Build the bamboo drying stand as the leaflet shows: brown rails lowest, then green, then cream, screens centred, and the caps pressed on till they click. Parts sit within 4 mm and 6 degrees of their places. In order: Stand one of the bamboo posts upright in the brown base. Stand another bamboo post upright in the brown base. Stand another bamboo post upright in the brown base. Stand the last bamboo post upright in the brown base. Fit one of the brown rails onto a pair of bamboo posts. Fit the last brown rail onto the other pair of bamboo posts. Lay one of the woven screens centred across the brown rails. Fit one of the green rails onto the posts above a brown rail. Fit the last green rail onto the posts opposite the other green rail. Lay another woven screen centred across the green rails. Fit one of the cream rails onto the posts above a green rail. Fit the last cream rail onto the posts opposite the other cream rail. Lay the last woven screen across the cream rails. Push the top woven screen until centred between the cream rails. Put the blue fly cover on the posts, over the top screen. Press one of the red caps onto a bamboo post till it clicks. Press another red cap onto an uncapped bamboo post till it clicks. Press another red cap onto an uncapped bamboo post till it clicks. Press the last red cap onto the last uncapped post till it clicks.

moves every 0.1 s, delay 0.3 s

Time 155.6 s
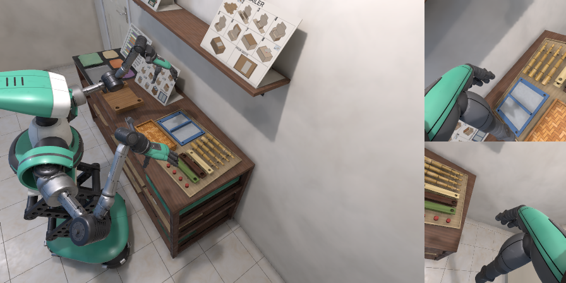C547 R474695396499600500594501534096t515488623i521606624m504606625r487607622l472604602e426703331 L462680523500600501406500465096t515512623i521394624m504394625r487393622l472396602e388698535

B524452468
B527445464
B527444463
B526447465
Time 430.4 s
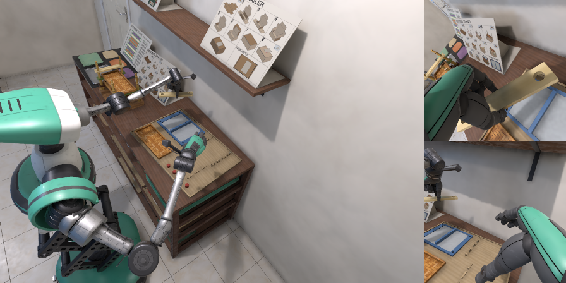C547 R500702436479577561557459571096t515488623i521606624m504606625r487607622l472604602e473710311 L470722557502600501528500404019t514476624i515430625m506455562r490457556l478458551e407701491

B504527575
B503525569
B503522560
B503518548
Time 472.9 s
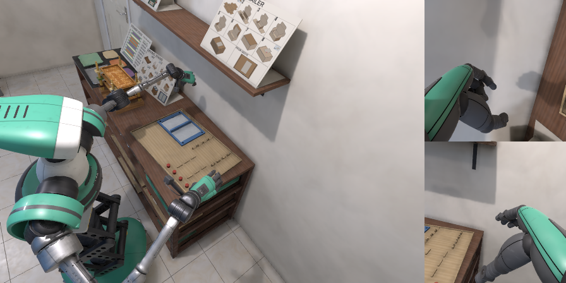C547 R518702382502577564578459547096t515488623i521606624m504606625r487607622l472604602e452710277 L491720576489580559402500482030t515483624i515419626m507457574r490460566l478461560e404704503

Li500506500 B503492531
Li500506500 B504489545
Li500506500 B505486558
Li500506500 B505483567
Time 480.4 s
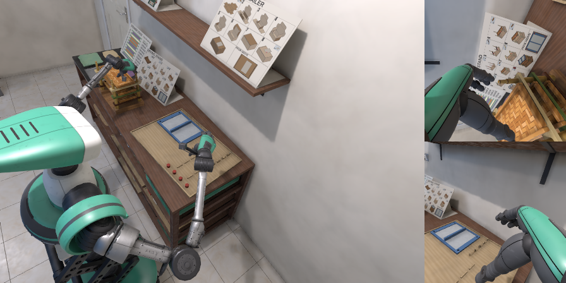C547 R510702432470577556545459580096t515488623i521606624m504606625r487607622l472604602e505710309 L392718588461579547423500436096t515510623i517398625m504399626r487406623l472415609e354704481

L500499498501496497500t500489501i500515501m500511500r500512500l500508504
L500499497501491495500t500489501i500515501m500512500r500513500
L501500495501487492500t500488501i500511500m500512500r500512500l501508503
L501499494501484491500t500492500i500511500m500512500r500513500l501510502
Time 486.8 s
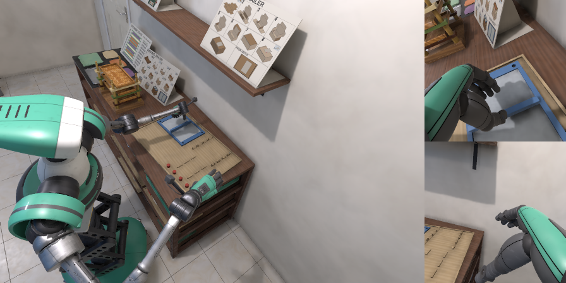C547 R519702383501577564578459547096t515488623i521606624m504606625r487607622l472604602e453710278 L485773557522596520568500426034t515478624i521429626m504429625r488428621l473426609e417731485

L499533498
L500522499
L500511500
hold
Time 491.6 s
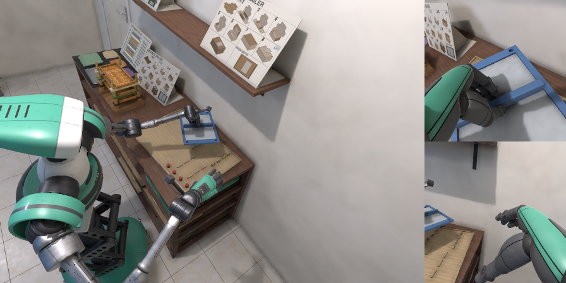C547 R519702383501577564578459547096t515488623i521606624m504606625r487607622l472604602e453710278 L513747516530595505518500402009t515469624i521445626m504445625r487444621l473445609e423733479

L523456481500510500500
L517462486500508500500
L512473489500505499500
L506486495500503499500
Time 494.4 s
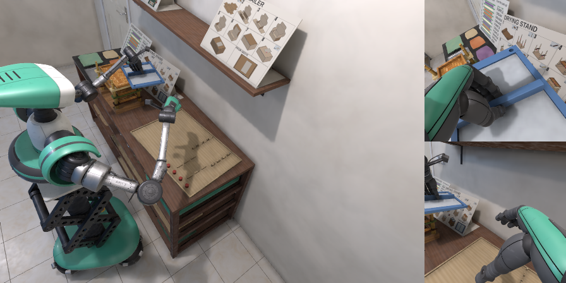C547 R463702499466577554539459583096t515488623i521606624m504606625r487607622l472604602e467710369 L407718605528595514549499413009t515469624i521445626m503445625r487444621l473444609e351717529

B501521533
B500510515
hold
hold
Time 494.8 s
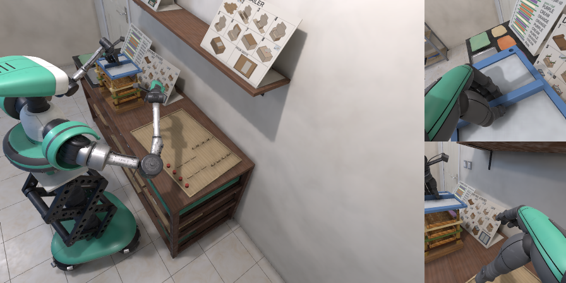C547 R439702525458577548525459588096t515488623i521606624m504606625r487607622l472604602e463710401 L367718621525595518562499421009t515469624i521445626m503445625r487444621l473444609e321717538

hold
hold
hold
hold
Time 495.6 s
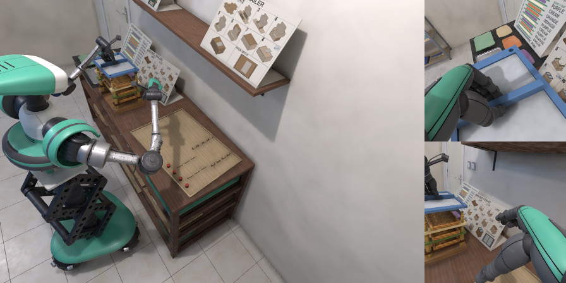C547 R437702527457577547524459588096t515488623i521606624m504606625r487607622l472604602e462710406 L363718622525595519563499422009t515469624i521445626m503445625r487444621l473444609e316717539

L497511508
L498510505501501501500
L499506501
L500502500501500500500
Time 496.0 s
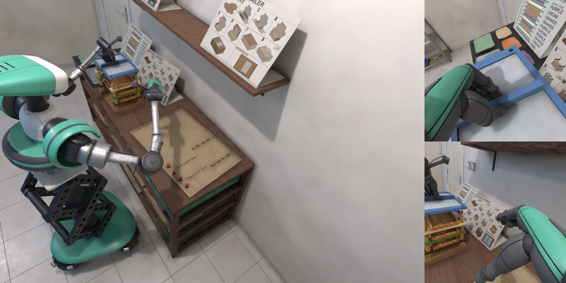C547 R438702527457577547524459588096t515488623i521606624m504606625r487607622l472604602e462710405 L364720623523595520562501422009t515469624i521445626m503445625r487444621l473444609e316717539

hold
hold
hold
hold
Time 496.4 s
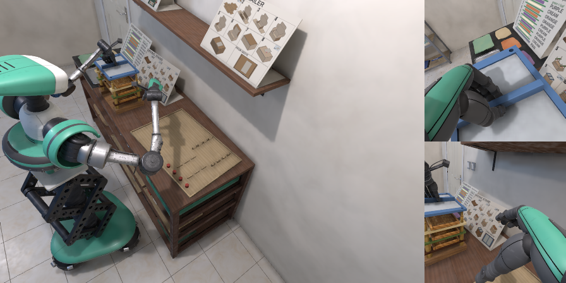C547 R438702527457577547524459588096t515488623i521606624m504606625r487607622l472604602e462710405 L363722624523595521562502421009t515469624i521445626m503445625r487444621l473444609e315718539

L499499499t500483495
L499498499
hold
hold
hold
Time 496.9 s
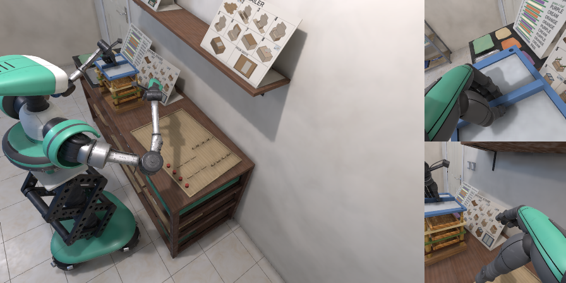C547 R438702527457577547524459588096t515488623i521606624m504606625r487607622l472604602e462710405 L363722624523595521562503421009t515469625i521445626m503445625r487444621l473444609e315718539

L499501501499500499500
L499503501
L500503501
hold
L500501500
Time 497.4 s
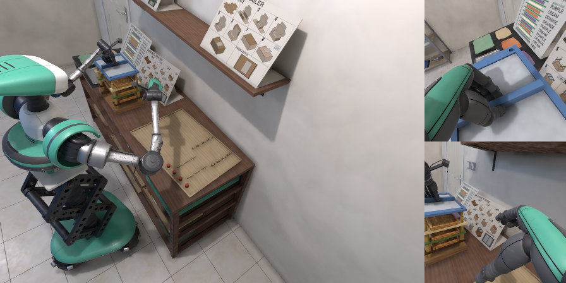C547 R438702527457577547524459588096t515488623i521606624m504606625r487607622l472604602e462710405 L363722624523595521562502421009t515469625i521445626m503445625r487444621l473444609e315718539

L499501500
L498501499
L498501499
L500501498
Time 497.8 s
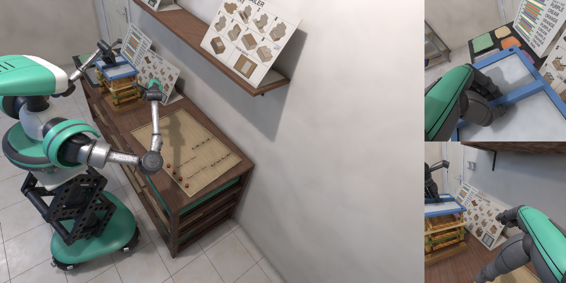C547 R438702527457577547524459588096t515488623i521606624m504606625r487607622l472604602e462710405 L363723625524595520562501421009t515469625i521445626m503445625r487444621l473444609e315718538

L501501499
L501501500
L501501501
L500501500
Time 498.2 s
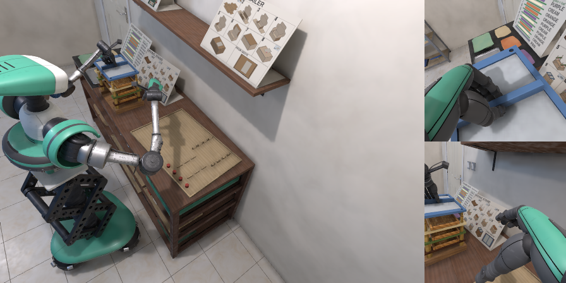C547 R438702527457577547524459588096t515488623i521606624m504606625r487607622l472604602e462710405 L363724625524595520562501421009t515469625i521445626m503445625r487444621l473444609e315719538

L499501499
hold
hold
hold
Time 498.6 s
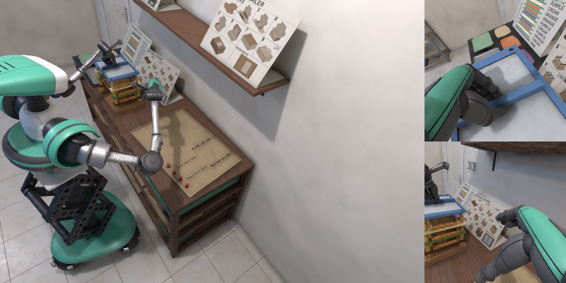C547 R438702527457577547524459588096t515488623i521606624m504606625r487607622l472604602e462710405 L363725625524595520562501421009t515469625i521445626m503445625r487444621l473444609e315719538

L500504500
L500508499499500500500
L500510499
L500509499
L500506499
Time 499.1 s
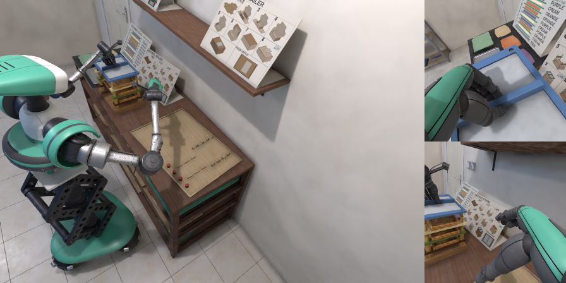C547 R438702527457577547524459588096t515488623i521606624m504606625r487607622l472604602e462710405 L363726625524595520562501421009t515469625i521445626m503445625r487444621l473444609e315720538

hold
hold
hold
Lt500487496i499508497m501505498
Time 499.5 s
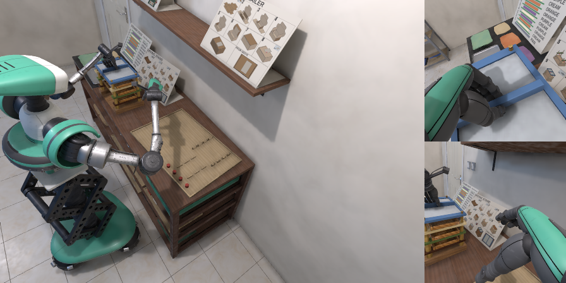C547 R438702527457577547524459588096t515488623i521606624m504606625r487607622l472604602e462710405 L363730625524595520562501421009t515469625i521445626m503445625r487444621l473444609e314721537

Lt500496499i500503499m500502499
Lt500501500i500499500m500499500r500499500l500499500
Lt500501500i500499500r500498500l500498500
Lt500502500i500498500m500498500r500497500l500497500
Lt500502500i500498500m500497500r500497500l500497500
L500500500t500505500i500493500m500492500r500494500l500493500
Lt500506500i500489500m500489500r500491500l500492500
Lt500503500r500492501l500492500
Ll499492500
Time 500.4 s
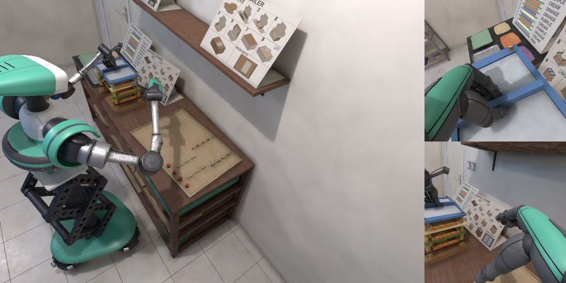C547 R438702527457577547524459588096t515488623i521606624m504606625r487607622l472604602e462710405 L363730624524595519562501421015t515472625i521442626m503442625r487441621l473442609e314721537

Lt500499500l499495500
Lr500499500
L500498500
L500491500
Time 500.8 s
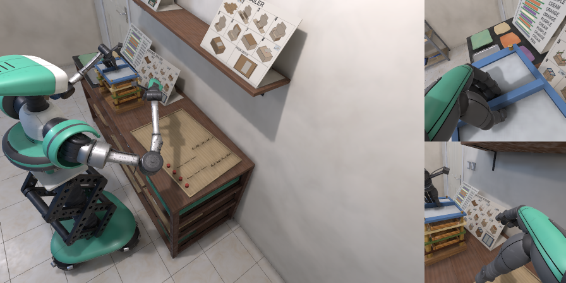C547 R438702527457577547524459588096t515488623i521606624m504606625r487607622l472604602e462710405 L363730624524595519562501421029t515476625i521432626m503432625r487432621l473433609e314721537

L500483500
L500478500
L500479500
L500487499
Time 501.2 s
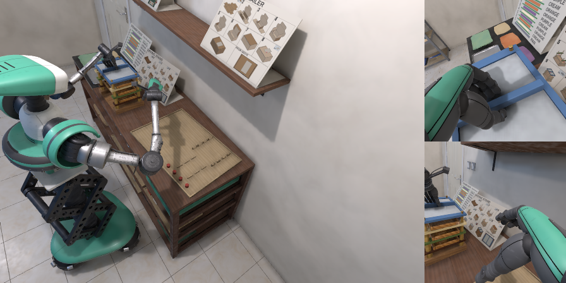C547 R438702527457577547524459588096t515488623i521606624m504606625r487607622l472604602e462710405 L363729625524595519562501421029t515475625i521431626m503431626r487431622l472429609e315721537

hold
L500499500
hold
hold
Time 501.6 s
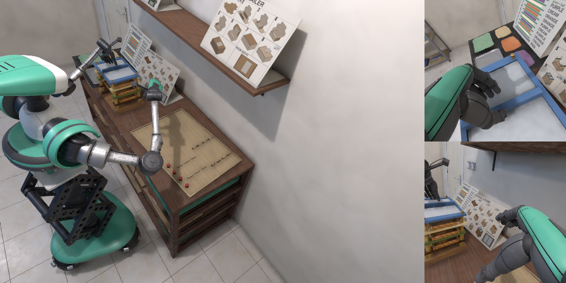C547 R438702527457577547524459588096t515488623i521606624m504606625r487607622l472604602e462710405 L363721625524595519562501421029t515475625i521431626m503431626r487431622l472429609e316717539

Lt500503501i500495501m501504498r500501500
Lt500514502i498483502m501517486r501512493l501506499
Lt500527500i496473500m502524469r502526476l504520489
Lt501532497i495472497m502519458r502528455l507532468
Lt500524497i496479496m502508465r502517457l506526458
Lm501502483l502511467
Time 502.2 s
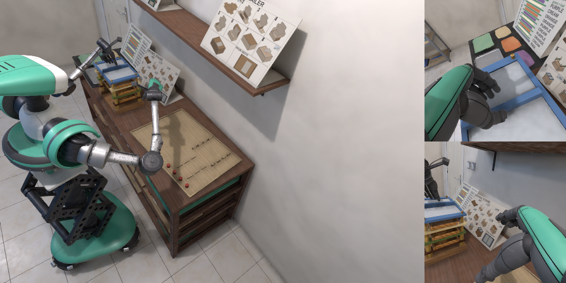C547 R438702527457577547524459588096t515488623i521606624m504606625r487607622l472604602e462710405 L363721624524595519562501421033t515479626i521425627m504437622r488434620l473430609e316717539

Lm500501494r500497490l500501483
Lm500500496r500498495l500498492
L500500499t500494501i500503501m500500497r500499496l500499495
L503500494500503501500t501488501i500508502
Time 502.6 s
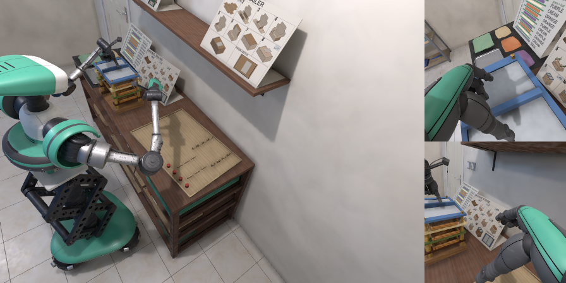C547 R438702527457577547524459588096t515488623i521606624m504606625r487607622l472604602e462710405 L363721624524595519562501421069t515510624i516396624m506456579r490462575l479463573e316717539

L507499487500507501500t501485501i500511502
L513499478501512502500t500487500i500512501
L517499472501516503500t500488500i500511500
L519500468501518504500t500487500i500510500e490511496
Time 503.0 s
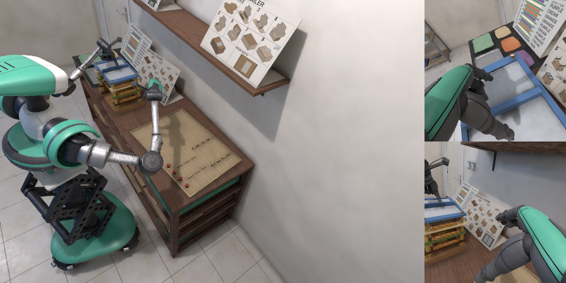C547 R438702527457577547524459588096t515488623i521606624m504606625r487607622l472604602e462710405 L363721624524595519562501421068t515509624i515396624m506457575r490460567l479461560e316718539

L520500467501519504500t500485500i500510500
L520500467501519503500i500510500
L521500467500519503500t500497500i500510500
L521500467500519503500t500499500i500505500
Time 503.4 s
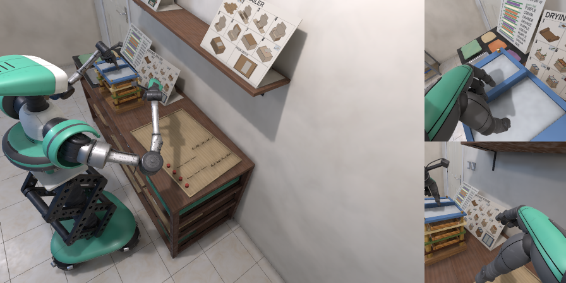C547 R438702527457577547524459588096t515488623i521606624m504606625r487607622l472604602e462710405 L370721613523596516543504410040t515490624i515413626m506457575r490460566l479461560e313722537

L521499467500519504500t500499500i500506500
L520500467501519504500t500497499i500505499m500500499r500500499
L520499467501519503500t500499500i500503500m500499500
L520500467500519503500t500497499i500505499m500500499
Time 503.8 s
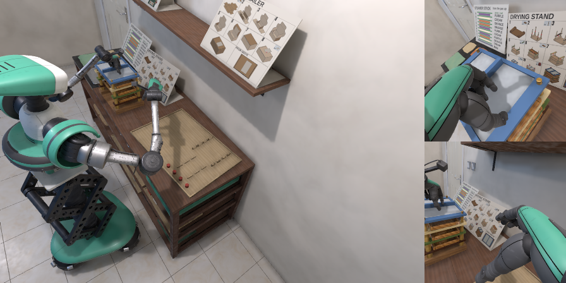C547 R438702527457577547524459588096t515488623i521606624m504606625r487607622l472604602e462710405 L379721600522597511517507402025t515481624i515424626m506457575r490460566l479461560e311726535

L520500468500519503500t499500500i499500500m500500501
L520500467501519504500
L520501467501519504500
L521503467501519503500i500499500e504501499
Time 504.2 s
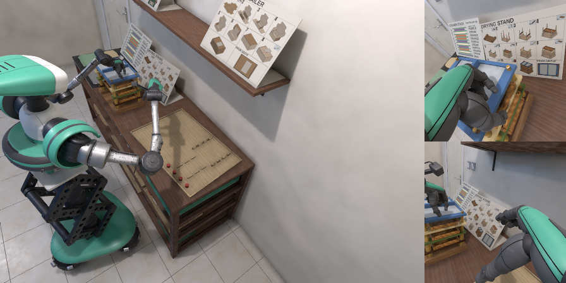C547 R438702527457577547524459588096t515488623i521606624m504606625r487607622l472604602e462710405 L387721588520598507494509401022t515479624i515428626m506456574r490460566l479461560e312728534

L521506467500519503500
L520511468500519503500t500501500
L520517468501519503500
L520525467501519503500
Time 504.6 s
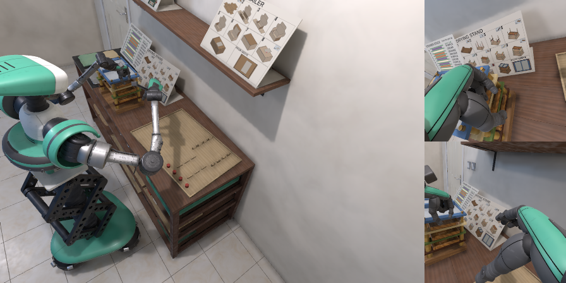C547 R438702527457577547524459588096t515488623i521606624m504606625r487607622l472604602e462710405 L395721575516599504467509406021t515478624i515428625m506457575r490460566l479461560e314729533

L520530467500519503500m500500499
L520536468500518503500
L519541470501517503500
L517544472501516502500
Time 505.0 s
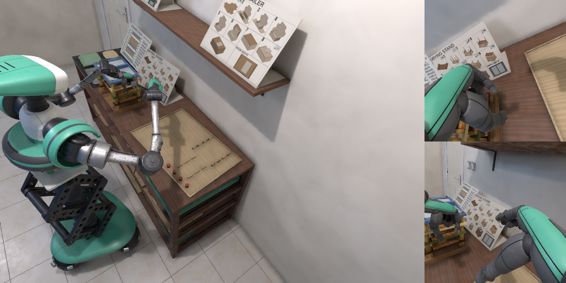C547 R438702527457577547524459588096t515488623i521606624m504606625r487607622l472604602e462710405 L405728560511599501440507421022t515479624i515428625m506457575r490460566l479461560e315732531

L516546474500515502500
L515547475500514502500
L515547475500513502500
L515546476500513502500
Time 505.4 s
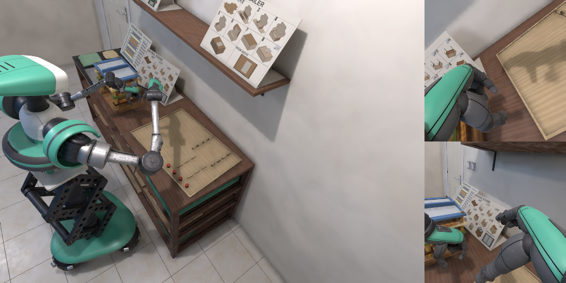C547 R438702527457577547524459588096t515488623i521606624m504606625r487607622l472604602e462710405 L413745547506600500421504438022t515479624i515428625m506457574r490460566l479461560e315738526

L514544477501513502500
L511536481501511501500
L508525486500507500500
L504513494500503500500
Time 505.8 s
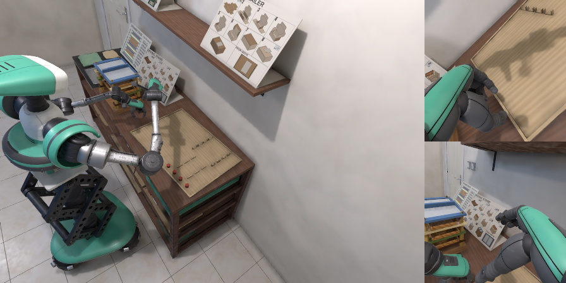C547 R438702527457577547524459588096t515488623i521606624m504606625r487607622l472604602e462710405 L420764537502600499411501455022t515479624i515428625m506457574r490460566l479461560e315743521

L501504498500501500500
L500500500
hold
hold
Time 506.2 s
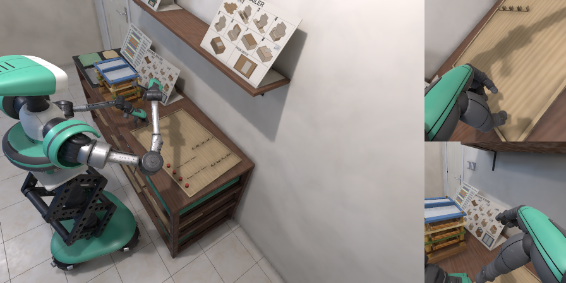C547 R438702527457577547524459588096t515488623i521606624m504606625r487607622l472604602e462710405 L423776532500600500406500465022t515479624i515428625m506457574r490460566l479461560e316745518

B500499492
B500495479
B500491463
B500487449
B500485438
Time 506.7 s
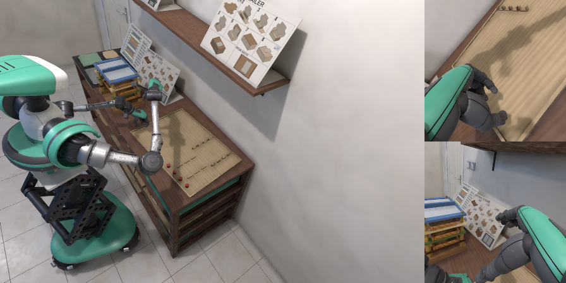C547 R438702526457577548525459588096t515488623i521606624m504606625r487607622l472604602e462710405 L424776531500600500406500466022t515479624i515428625m506457574r490460566l479461560e317745518

B500483430
B500482425
L499499500 B499482424
B499483428
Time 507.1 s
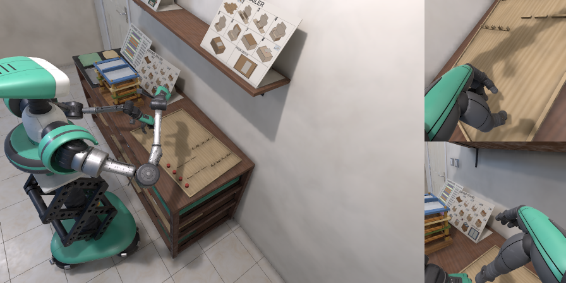C547 R454702509464577553537459584096t515488623i521606624m504606625r487607622l472604602e461710386 L440776516500600500402500479022t515479624i515428625m506457574r490460566l479461560e333745518

B500484434
B500486444
B500490458
B500494473
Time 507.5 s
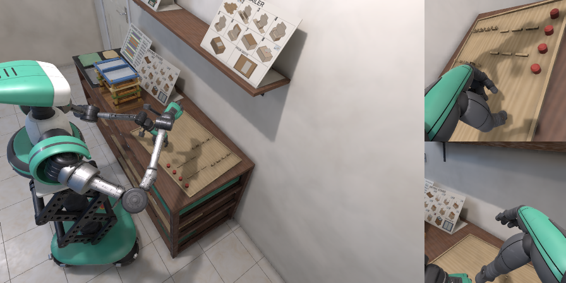C547 R471702483475577559552459575096t515488623i521606624m504606625r487607622l472604602e454710357 L459776493500600500400500498022t515479624i515428625m506457574r490460566l479461560e356745513

hold
hold
hold
hold
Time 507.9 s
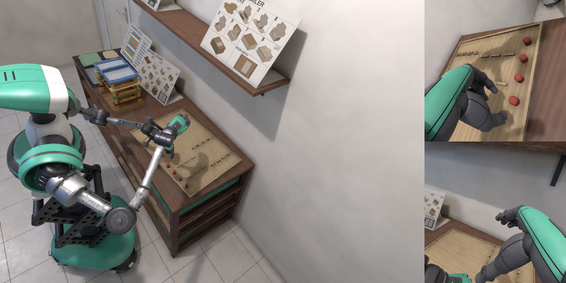C547 R482702459484577562562459567096t515488623i521606624m504606625r487607622l472604602e447710341 L471776471500600500401500513022t515479624i515428625m506457574r490460566l479461560e370745508

hold
hold
hold
hold
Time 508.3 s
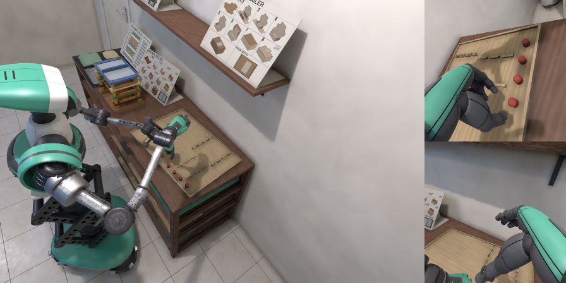C547 R482702459484577562563459566096t515488623i521606624m504606625r487607622l472604602e447710341 L471776471500600500401500513022t515479624i515428625m506457574r490460566l479461560e371745508

L503509500
L506520498500501500500
L507532498
L505536498
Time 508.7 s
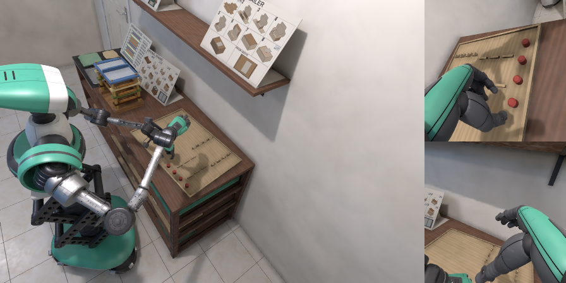C547 R482702459484577562563459566096t515488623i521606624m504606625r487607622l472604602e447710341 L471776470500600500401500513022t515479624i515428625m506457574r490460566l479461560e371745508

L502532499
L500522500
L500511500
hold
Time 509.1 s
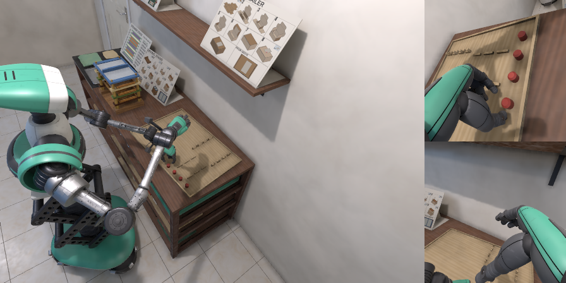C547 R482702459484577562563459566096t515488623i521606624m504606625r487607622l472604602e447710341 L474785470499600500401499514022t515479624i515428625m506457574r490460566l479461560e371747505

hold
Lt500498500i500502500
Lt500496500i500505500
hold
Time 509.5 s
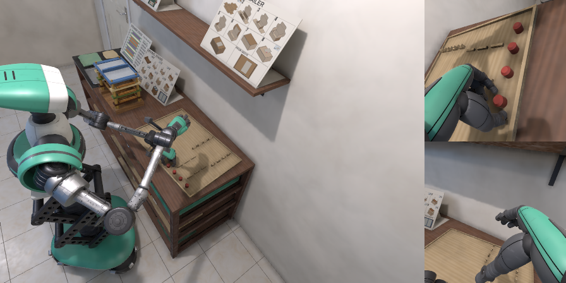C547 R482702459484577562563459566096t515488623i521606624m504606625r487607622l472604602e447710341 L474793470500600500401500514022t515479624i515428625m506457574r490460566l479461560e370748504

Lt500496500i500505500
Lt500497500i500505500
Lt500497500i500505500
Lt500497500i500505500
Lt500497500i500505500
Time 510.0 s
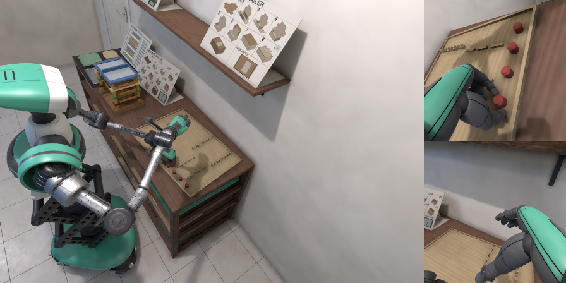C547 R482702459484577562563459566096t515488623i521606624m504606625r487607622l472604602e447710341 L474793470500600500401500514016t515475624i515432625m506457574r490460566l479461560e370748504

Lt500497500i500506500
Lt500496501i501506500
Lt501497499i501506498
Lt501488496i502513495m500500498r500499498l500499498
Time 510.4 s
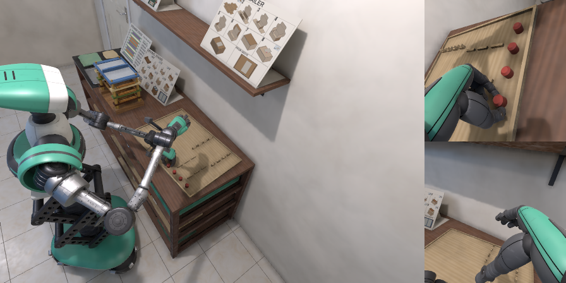C547 R482702459484577562563459566096t515488623i521606624m504606625r487607622l472604602e447710341 L474793470500600500401500514010t515472624i515437626m506457574r490460566l479461560e370748504

Lt502480492i503520491m500500497r500500497l501500497
Lt501484495i502514495m500500497l501499497
Lt501491498i501508498m500500497r500500497l501499498
Lm500500497r500500497l501500498
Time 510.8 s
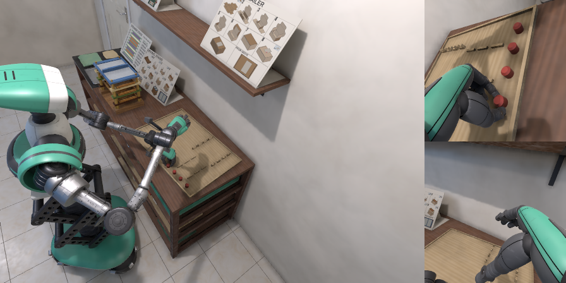C547 R482702459484577562563459566096t515488623i521606624m504606625r487607622l472604602e447710341 L474793470500600500401500514008t515471624i516440625m506457574r490460565l478461559e370748504

Lm500500497l500500498
Lm500500497r500500497l500500498
hold
Lm500500497r500499497l500499498
